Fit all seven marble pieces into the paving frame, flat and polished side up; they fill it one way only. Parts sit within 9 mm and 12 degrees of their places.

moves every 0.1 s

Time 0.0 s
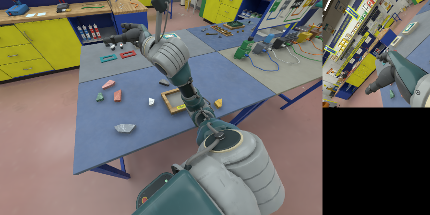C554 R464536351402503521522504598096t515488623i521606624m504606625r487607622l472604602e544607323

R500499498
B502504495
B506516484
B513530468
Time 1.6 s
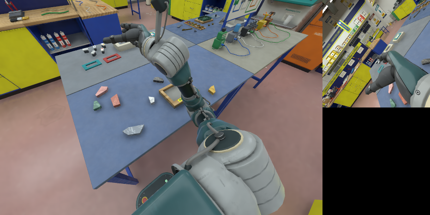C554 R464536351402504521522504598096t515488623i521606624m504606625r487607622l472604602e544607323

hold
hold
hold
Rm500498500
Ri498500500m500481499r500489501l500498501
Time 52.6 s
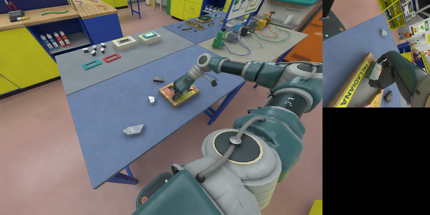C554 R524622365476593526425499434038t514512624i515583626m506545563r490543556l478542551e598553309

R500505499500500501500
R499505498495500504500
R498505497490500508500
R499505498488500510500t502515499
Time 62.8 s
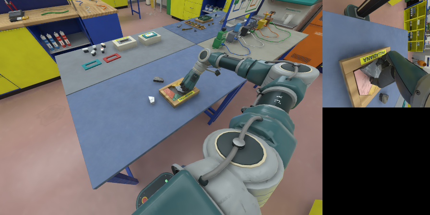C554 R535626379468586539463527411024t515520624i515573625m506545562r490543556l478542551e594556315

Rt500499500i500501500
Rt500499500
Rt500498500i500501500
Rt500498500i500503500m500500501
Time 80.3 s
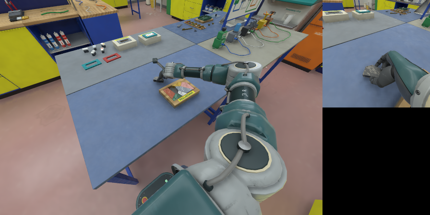C554 R494630412451586518535500594021t515522624i515571625m507544572r490540565l479540558e573565331

Rt501515497i502486497m500500497r500500497
Rm500500497r500500497l501501498
Rm500500497l501501498
R501496498500501500500m500500497r500500497l501501498
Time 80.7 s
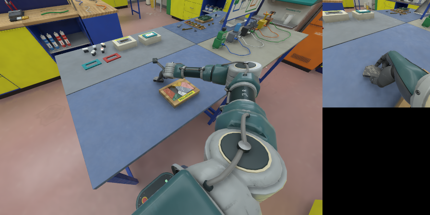C554 R494630412451586518535500594020t515522624i515571625m507544569r490540561l479540555e573565331

R502489496500503500500m500500497l500500498
R505482491501507500500m500500497r500501497l500500498
R510479483501511500500
R517479476500514500500m500501497r500501498l500501498e513490493
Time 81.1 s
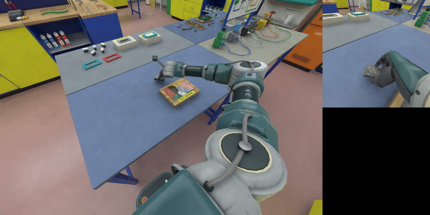C554 R497624408453585523544500590020t515522624i516571625m507544565r490541558l479541553e576563329

R521481471500515500500
R524485468500515500500
R525489466500515500500t502514497r500501499
R525492465500515500500
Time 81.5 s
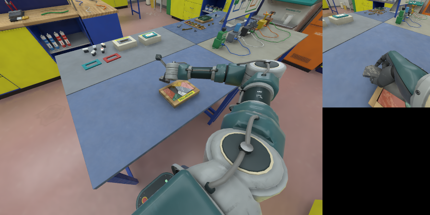C554 R507618396459585533562500578021t515522624i516571625m507545563r490542557l478542551e584560324

R526496464499515500500
R523499468499515500500
R519502474500514500500
R512505481500513499500
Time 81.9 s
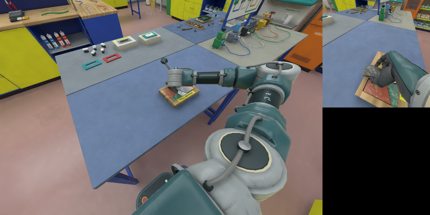C554 R517618384467585541577500563021t515522624i516571625m507545563r490542556l478542551e589559320

R507507488500511499500
R503506493500507500500
hold
R500500498499501500500
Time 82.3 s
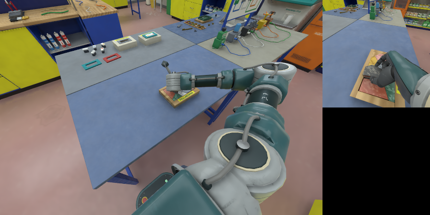C554 R520620381472585544584500554021t515522624i516571625m507545563r490542556l478542551e588560321

hold
hold
R501501498500501500500
R501503497500502500500
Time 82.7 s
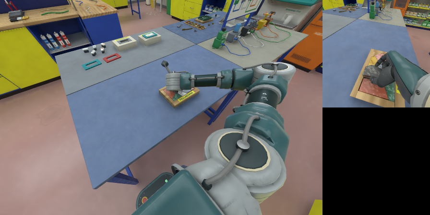C554 R520620381472586543584500554021t515522624i516571625m507545563r490542556l478542551e587560321

R501503498
R500503499
R500504499
R500505498
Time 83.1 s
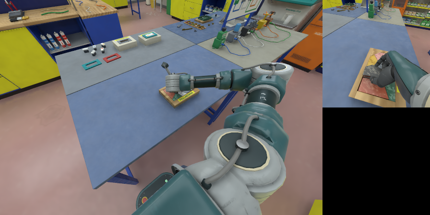C554 R520622381473586544585500553021t515522624i516571625m507545563r490542556l478542551e587560322

R500504498
R499503498
hold
R500500498
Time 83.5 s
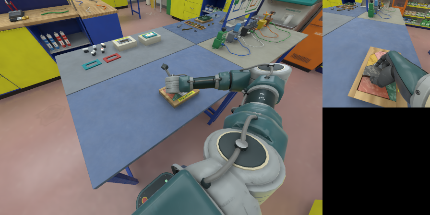C554 R520624381473586544585500552021t515522624i516571625m507545563r490542556l478542551e586561322

hold
R500499499
hold
hold
hold
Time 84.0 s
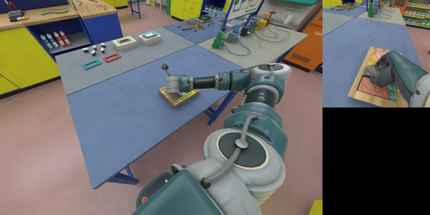C554 R520624381473586544585500553021t515522624i516571625m507545563r490542556l478542551e586561322

Rt503515497i501487497r499501499
Rt501507499i500493499r500501500
Rt499500500i501500500r500499500
Rt499499500i500501500r500499500
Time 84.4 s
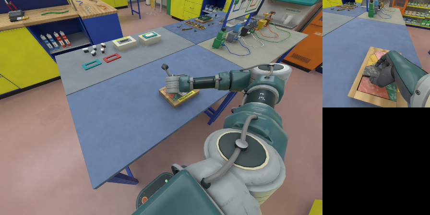C554 R520624381473586544585500553022t515521624i515572625m507545563r490542556l478542551e586561322

Rt500498500i501501500
Rt500498500i500502500
Rt500496500i500503500m500499505r500499504l500500502
Ri499503500m500500506l500499503
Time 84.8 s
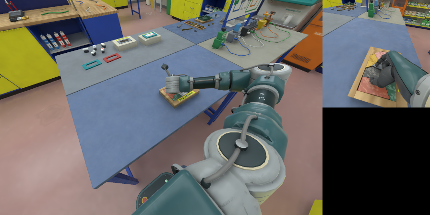C554 R520624381473586544585500553026t515518624i515574625m507544566r490541558l478542552e586561322

Rm500500506r500499507l501497504
Ri500501500m500500506l501498505
Ri500501500m500499505r500500504l500500503
R500496498t500495500i500505500r500500502l500500503
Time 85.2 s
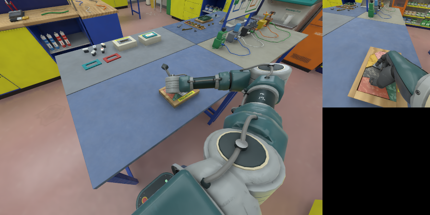C554 R520624381473586544585500553028t514517624i515576625m507543573r490540564l478540557e586561322

R501489498t501490500i500511500r500500502
R505481499t500488500i500513500m500500501
R511474499t500491500l500500501
R517472499
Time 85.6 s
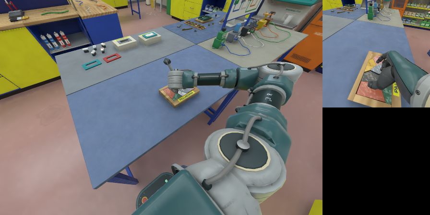C554 R523616381473586544585500553046t515505625i515589625m507543574r490540566l478539559e589559319

R522472498
R526475498
R529477499
R530479499
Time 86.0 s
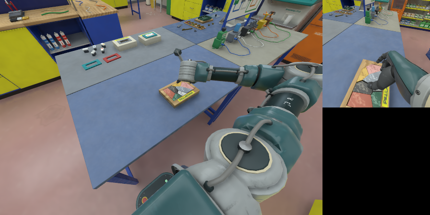C554 R535606381473586544585500553048t515504624i515590625m507543574r490540566l478539559e598554310

R530479499e520492473
R526481499e517496476
R518485499
R510490499
